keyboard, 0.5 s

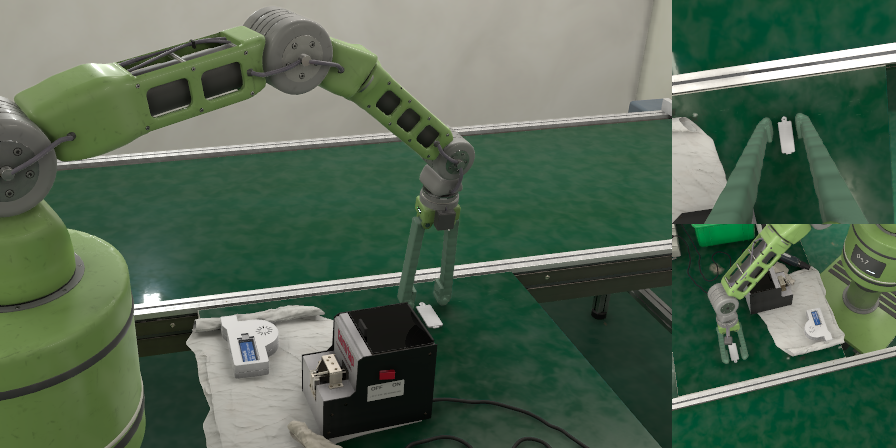R 184 879 1402, -4 99 13, 97 1 25, 48. Camera 914, 1 46 89, 100 -1 0

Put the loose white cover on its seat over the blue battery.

> f15 w1 x10
